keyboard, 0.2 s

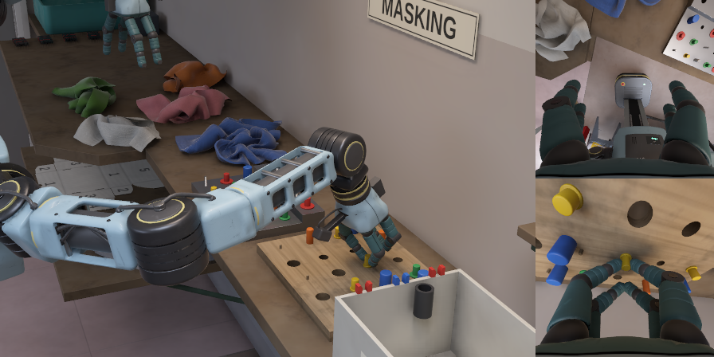R 178 623 1134, 35 90 26, -60 0 80, 6, tips 19 -9 130, 19 13 131, -19 5 130, -19 -6 130. L -279 396 1554, 0 100 0, 67 0 -74, 112, tips 19 66 131, 19 -66 131, -19 -66 131, -19 66 131. Base. Camera 667, 0 40 92, 100 0 0

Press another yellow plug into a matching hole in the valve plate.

R> r3 x6 index 0 -1 0 ring 0 1 0
